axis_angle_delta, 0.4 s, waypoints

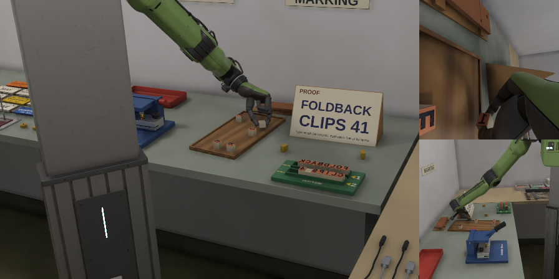R 173 -611 37, -64 19 -74, -29 -96 1, 8, tips 15 30 124, 16 62 125, 7 44 65, -10 41 57. Base. Camera -1517 188 813, 86 -31 -41, -37 -93 -6

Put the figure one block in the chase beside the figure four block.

position: -1.5 0.0 3.1; rotation: 0.63 0.55 0.55 19.8; gripper: 0.0; thumb: 0.1 1.1 -0.3; index: 0.1 -1.0 -0.3; middle: 0.0 0.1 -0.2; ring: 0.0 0.0 0.0
base: 0.0 0.0 0.0
